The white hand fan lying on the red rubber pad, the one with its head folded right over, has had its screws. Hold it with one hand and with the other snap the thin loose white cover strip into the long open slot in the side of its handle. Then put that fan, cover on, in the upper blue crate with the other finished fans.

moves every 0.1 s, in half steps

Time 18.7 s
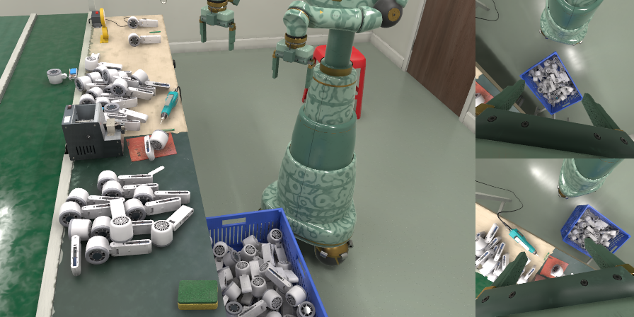C536 R488656632500600500583500445110e486579701 L551666583501600500583500444110e622610596

hold
R500502500 L500502500
R500510500e498508499 L500510500e500512500
R502522501e496520498 L500522500e500524500
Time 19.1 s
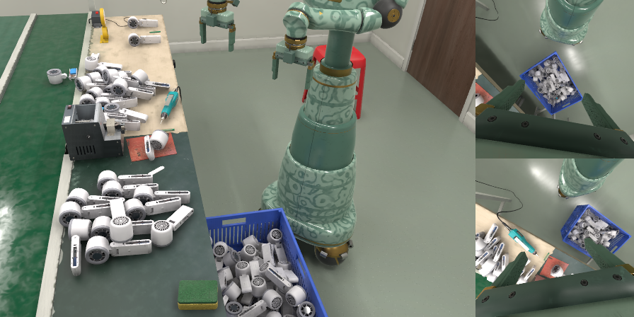C536 R488657632500600500583500445110e486580701 L551667583501600500583500444110e622611596

R502532501e496530500 L502532501e500536500
R500540500e498536499 L502540501e500540500
R500550500e499542497 L502550501e501542498
R500548500e499542497 L500550500e499542497
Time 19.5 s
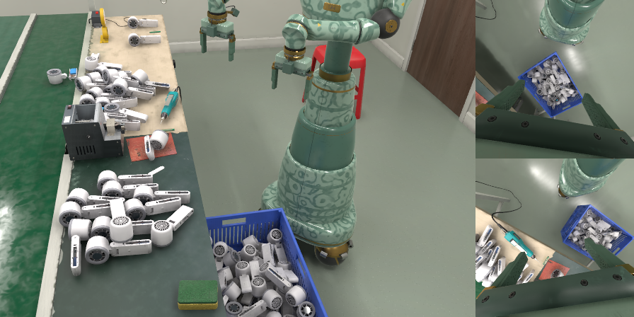C536 R488667632500600500583500445110e485587701 L551678583501600500583499444110e622619596

R500546500e499542497 L500546500e498542499
R500540500e498538499 L500540500e500542500
R502538501e498538499 L500538500e500542500
R502540501e498538499 L502540501e500542500
